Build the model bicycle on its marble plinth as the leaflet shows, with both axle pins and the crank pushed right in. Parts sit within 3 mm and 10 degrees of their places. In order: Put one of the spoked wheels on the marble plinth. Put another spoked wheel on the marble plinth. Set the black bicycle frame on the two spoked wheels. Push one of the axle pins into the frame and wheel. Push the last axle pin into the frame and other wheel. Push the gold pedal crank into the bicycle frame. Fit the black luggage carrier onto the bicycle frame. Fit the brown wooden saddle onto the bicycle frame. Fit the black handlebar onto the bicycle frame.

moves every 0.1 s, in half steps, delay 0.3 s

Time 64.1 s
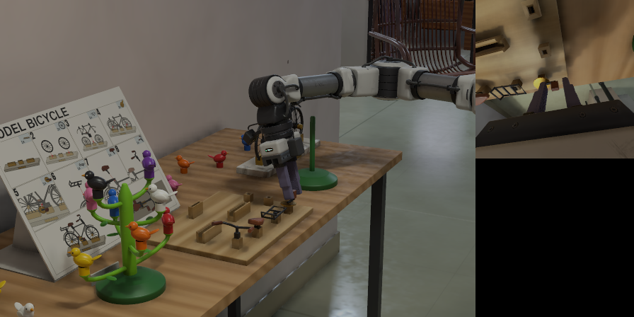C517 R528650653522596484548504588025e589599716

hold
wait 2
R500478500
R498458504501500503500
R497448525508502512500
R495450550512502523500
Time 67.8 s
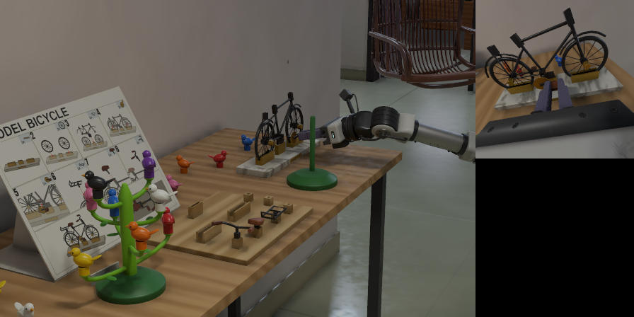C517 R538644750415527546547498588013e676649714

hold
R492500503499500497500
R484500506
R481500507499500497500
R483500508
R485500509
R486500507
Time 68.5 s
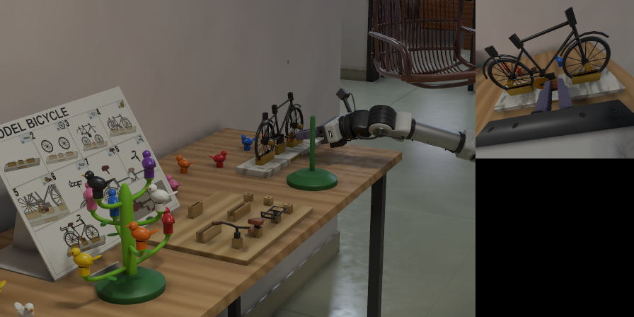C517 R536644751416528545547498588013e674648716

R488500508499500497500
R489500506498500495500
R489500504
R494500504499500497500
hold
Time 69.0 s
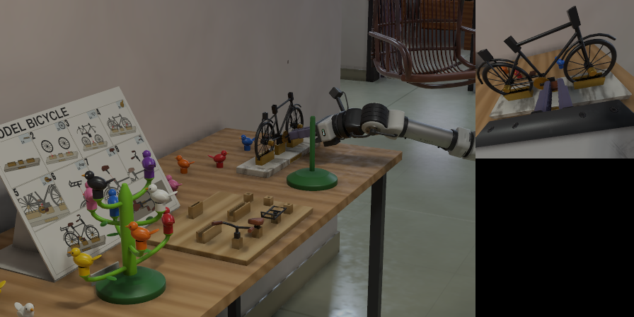C517 R532644753416530545547497588013e670646719

R500500500499500497500
hold
hold
R500502500500500500512
hold
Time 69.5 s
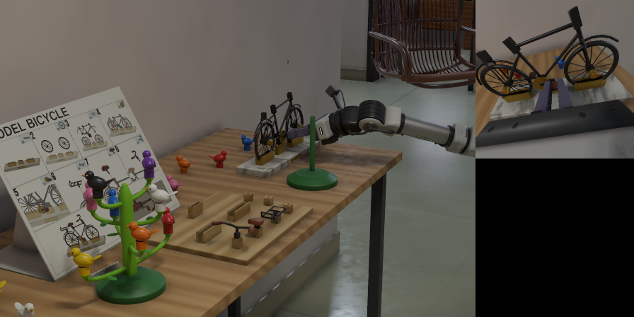C517 R532643754417532545547497588013e669645720

hold
hold
hold
hold
hold
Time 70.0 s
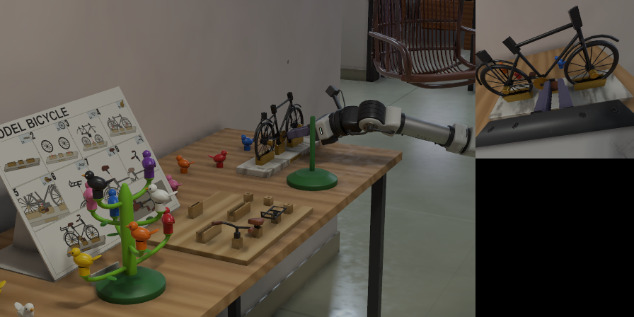C517 R532644754417532545547497588025e669645720

hold
R518492490
R533482480500500500540
R529470469500500500540e524488500
R512458464499500497540
R499438453498500495537
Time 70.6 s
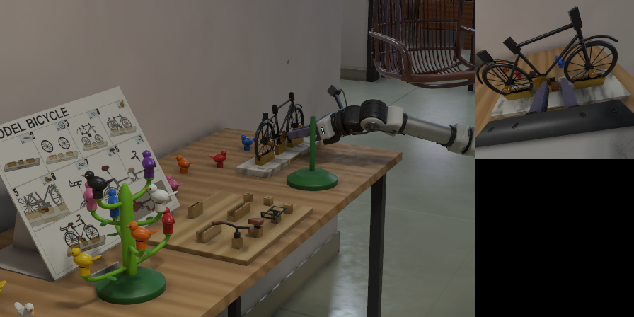C517 R535642752417532545547497588025e672645719

R491420443496500494500
R485412436496500494500e453444540
R481412434498500495500e443434542
R481412434499500493500
R480414432497500492500
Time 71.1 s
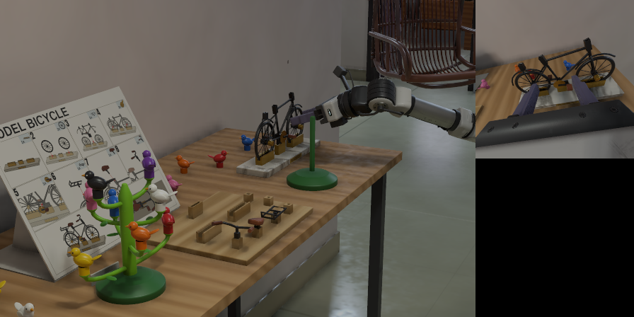C517 R535625739418536545547497588070e667636726

R477422424496500494500
R474436416498500495500
R470456405499500493500
R470478396499500493500e396444501
R469504394496502494500e398458493
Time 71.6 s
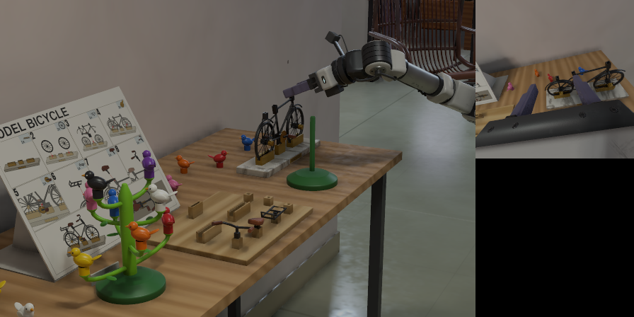C517 R529604720421542544547497588070e648618734

R470524396496502494500e401476486
R473544400497500492500e410472481
R474556403499500493500e422442482
R477562404498500495500e429418481
R482562404496500494500e422428469
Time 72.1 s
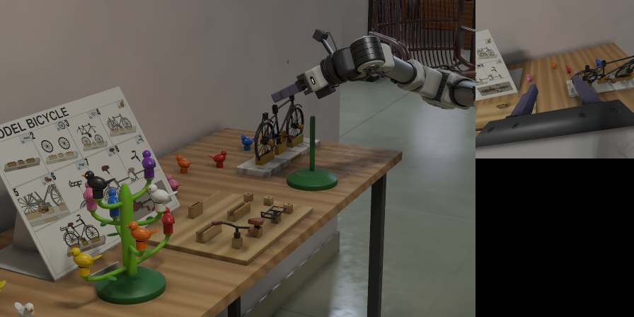C517 R521606693424548544548496588070e622608733

R486564404497500492500e417434460
R490562401497500492500e413430450
R496558402497500492500e413430439
R503558401497500492500e412446427
R510556399497500492500e415464422
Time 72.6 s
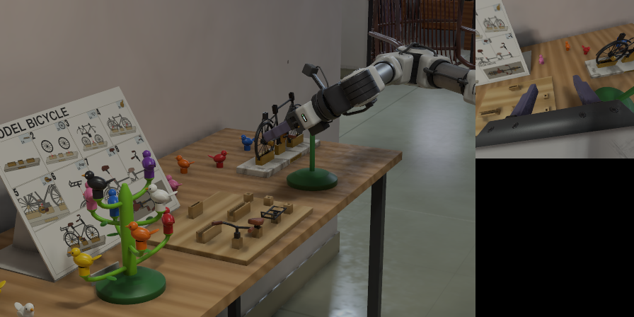C517 R517622668427552543548495588070e601589723

R518552398497500492500e420468415
R521550400497500492500e425468409
R522548402497500492500e432480408
R517542420e445502422
R508538442498500495500e463504446
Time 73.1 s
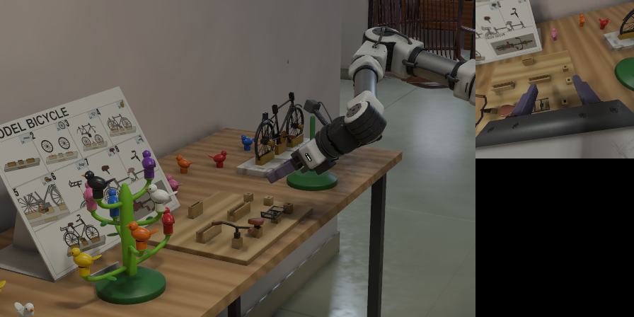C517 R520636641430558543548494587070e579578702

R499528473e483492470
R492516494e496484485
R492508503e501490498
Re501498503
hold
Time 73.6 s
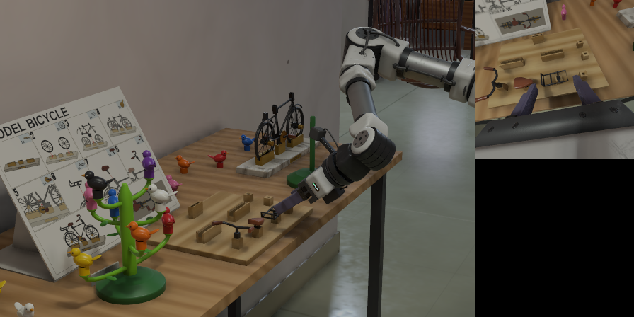C517 R521644629432560542548493587070e570576689

hold
R500500500
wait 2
R489508506500498500500
R479516512500496500500
R476520515
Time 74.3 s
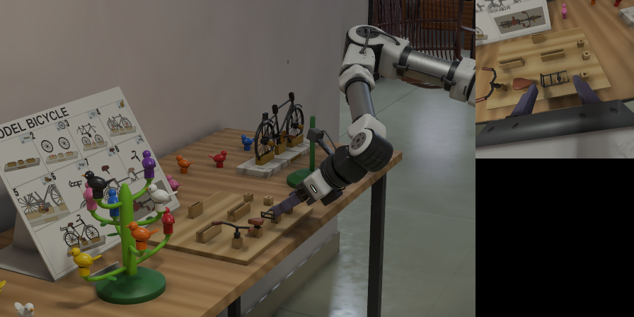C517 R521645629432560542548494587070e570576689

R478520514
R480518511
R485516509
R491508505
hold
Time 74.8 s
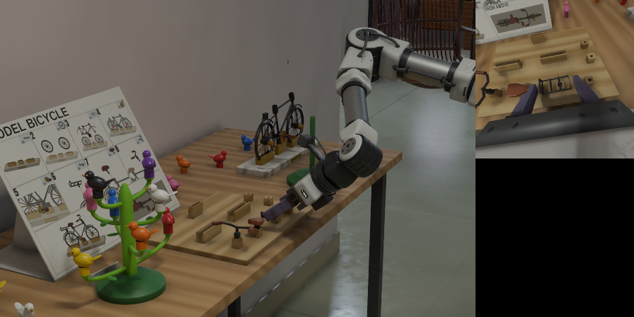C517 R515649633432560541547493588070e571578691

hold
R500500500500500500460
R500500500500500500460
R500500500500500500460
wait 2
R500500500500500500460
R500500500500500500490
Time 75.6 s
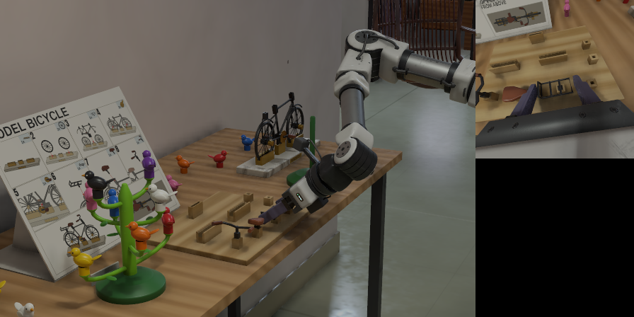C517 R514650633432560541547493588068e571579691

R500500500500500500490
R500500500500500500490
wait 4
R501482503
R500464509
R502456534e529462528
R503462561
R503462585499500502500
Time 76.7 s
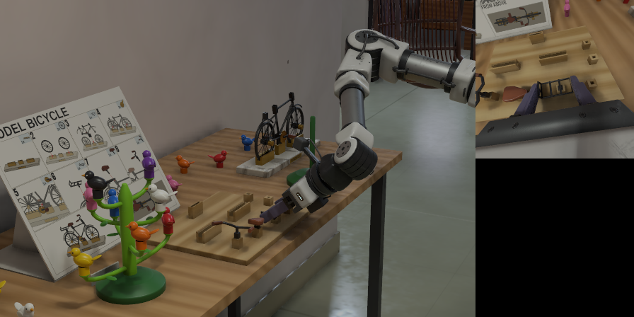C517 R514648633431560540546494588061e572577692

R503462600e579484586
R504462607499502502500e587502590
R503464609497502501500
R499464609
R497462608499500502500e597508566
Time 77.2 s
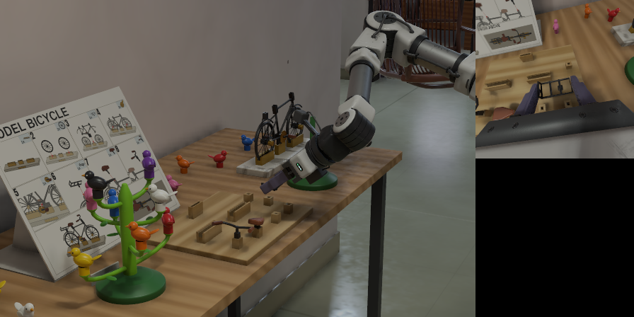C517 R515638653431560540547494588061e589571711

R495462608e593518557
R494462609499502502500e591506546
R493462609499502502500e586490532
R493462607e580486523
R493462609499500502500e575490519
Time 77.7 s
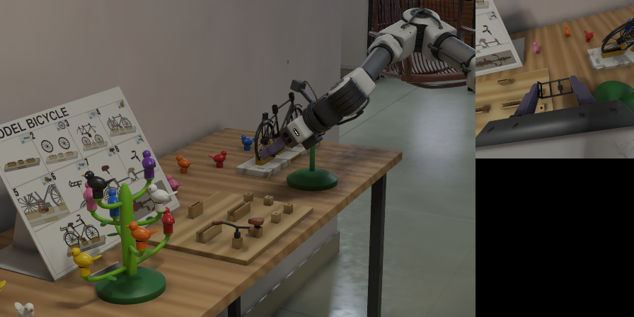C517 R515628681431561540547496588061e614571726

R493462609e567492513
R493464609499502502500e561492510
R493464607499502502500
R494470600
R496482591497500501500
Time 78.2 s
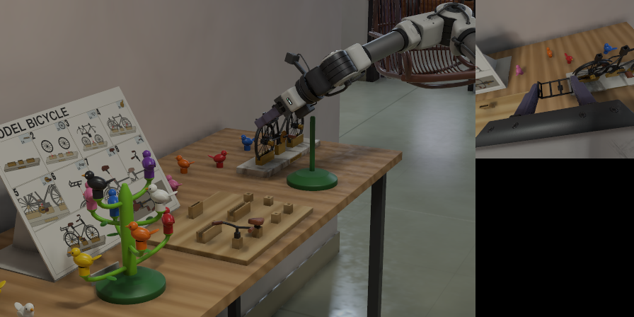C517 R513618710431560540548497588061e633568731

R498498563
R498512534
R499518513
R498516504
R500510500
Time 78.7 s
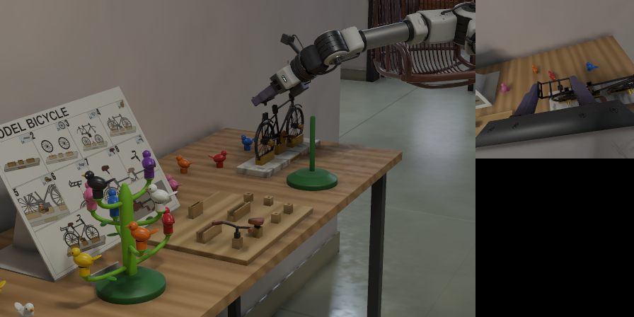C517 R512614732431560539548499587061e640570732

hold
hold
hold
hold
hold
